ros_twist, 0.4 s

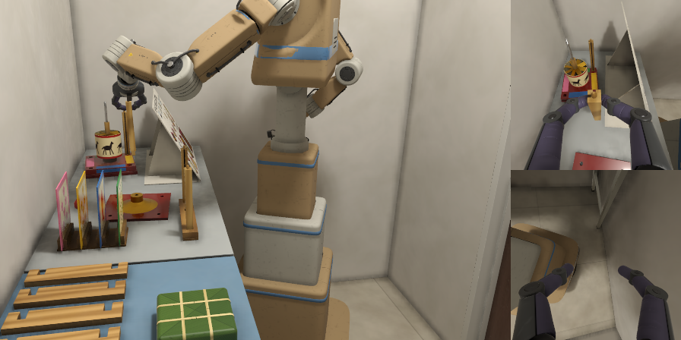R 115 -332 738, 40 -1 -92, 25 -96 12, 69, tips 0 -43 146, 0 42 147. L 508 126 1047, 37 -67 -64, -87 -50 1, 11, tips 0 13 145, 0 -15 146. Base. Camera -214 1461 1341, 21 -92 -32, -97 -23 2

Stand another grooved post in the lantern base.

right_twist: {linear: {x: 0.000, y: -0.002, z: -0.001}, angular: {x: 0.00, y: 0.00, z: 0.00}}
right_gripper: {position: 0.069}
right_thumb: {thumb_x: 0.000, thumb_y: 0.000, thumb_z: 0.000}
right_index: {index_x: 0.000, index_y: 0.000, index_z: 0.000}
left_twist: {linear: {x: 0.115, y: -0.171, z: -0.049}, angular: {x: -0.01, y: -0.01, z: 0.06}}
left_gripper: {position: 0.000}
left_thumb: {thumb_x: 0.000, thumb_y: 0.000, thumb_z: 0.000}
left_index: {index_x: 0.000, index_y: 0.000, index_z: 0.000}
cmd_vel: {linear: {x: 0.000, y: 0.000}, angular: {z: 0.000}}
